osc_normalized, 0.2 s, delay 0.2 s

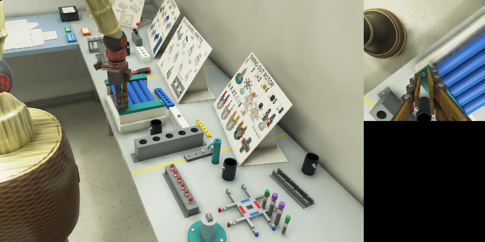R 413 295 125, 0 0 -100, 55 84 0, 13. Base. Camera 205 -851 886, 31 75 -59, 93 -36 3

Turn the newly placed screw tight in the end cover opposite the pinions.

[-0.006, 0.019, 0.005, 0.000, 0.001, 0.714, 0.80, 0.000, 0.000, 0.000]
